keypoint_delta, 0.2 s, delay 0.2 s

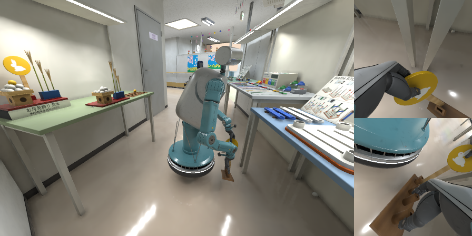R 397 772 802, 0 90 -44, 24 43 87, 78, tips 15 4 125, 21 97 127, 5 96 126. L 530 699 1086, -17 78 -60, -68 -53 -50, 4, tips 15 -38 124, 21 -56 125, 4 -57 125. Base. Camera 1036, -1 37 93, 100 1 0

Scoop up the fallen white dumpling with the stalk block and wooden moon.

R500499499504508514497495489t500515500i499496501m501489499 L500500500503502502497497498t502479491i499513495m501505498 B495387395
